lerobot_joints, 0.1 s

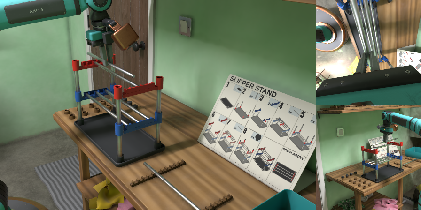R joints -8 -12 94 1 92 76, 535 68 334, 12 4 -99, 92 36 12, 11. Base. Camera 428 -1048 671, 23 88 -41, 97 -25 2
{"j1.pos": -7.6, "j2.pos": -12.5, "j3.pos": 93.8, "j4.pos": 1.4, "j5.pos": 91.6, "j6.pos": 76.2, "grip.pos": 10, "forward.pos": 0.0, "left.pos": 0.0, "turn_left.pos": 0.0}

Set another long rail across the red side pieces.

{"j1.pos": -8.6, "j2.pos": -11.8, "j3.pos": 94.6, "j4.pos": 0.0, "j5.pos": 96.4, "j6.pos": 76.6, "grip.pos": 0, "forward.pos": 0.0, "left.pos": 0.0, "turn_left.pos": 0.0}
